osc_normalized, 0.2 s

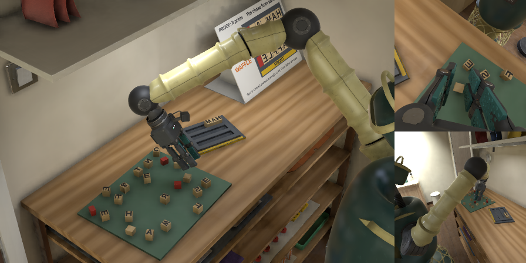R 661 -19 86, -55 -16 -82, -28 96 -1, 26. Base. Camera -11 1078 1150, 41 -69 -60, -86 -51 0

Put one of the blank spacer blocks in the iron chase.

[-0.007, 0.028, -0.006, -0.001, 0.000, -0.012, 0.53, 0.000, 0.000, 0.000]
